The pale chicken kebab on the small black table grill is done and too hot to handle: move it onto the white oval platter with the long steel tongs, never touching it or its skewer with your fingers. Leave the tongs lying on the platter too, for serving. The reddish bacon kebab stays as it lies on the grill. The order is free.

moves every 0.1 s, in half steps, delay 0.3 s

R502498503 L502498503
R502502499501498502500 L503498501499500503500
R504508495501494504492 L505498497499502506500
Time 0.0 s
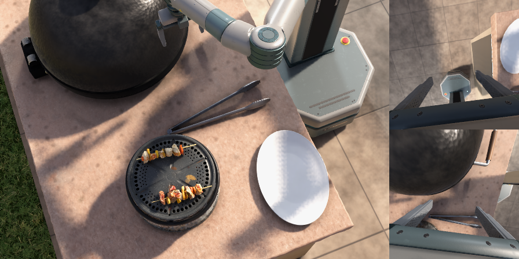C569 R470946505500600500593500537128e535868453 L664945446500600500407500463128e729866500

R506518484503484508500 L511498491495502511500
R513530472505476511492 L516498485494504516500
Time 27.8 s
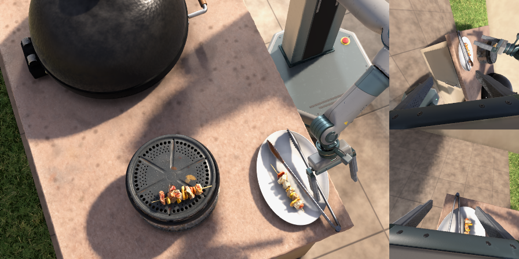C569 R594965373523587456411501454128e631873461 L681942422430571488430429488128e755901511

hold
hold
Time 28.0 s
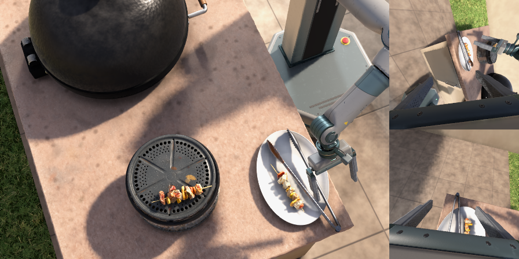C569 R594965373523587456411501454128e631873461 L681942422430571488430429488128e755901511

hold
hold
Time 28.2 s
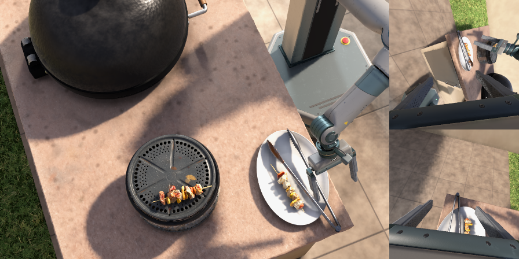C569 R594965373523587456411501454128e631873461 L681942422430571488430429488128e755901511

hold
hold
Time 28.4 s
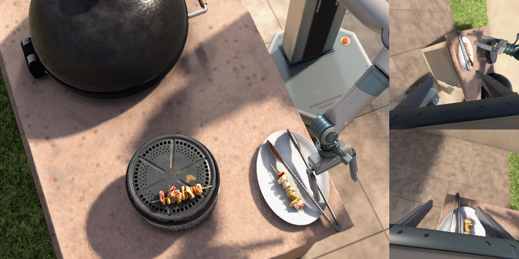C569 R594965373523587456411501454128e631873461 L681942422430571488430429488128e755901511

hold
hold
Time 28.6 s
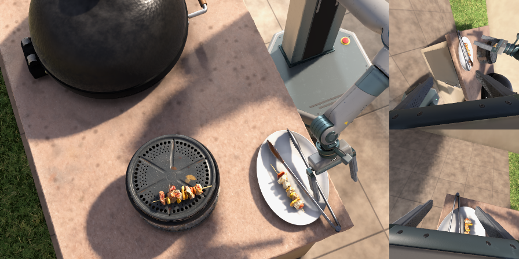C569 R594965373523587456411501454128e631873461 L681942422430571488430429488128e755901511

done
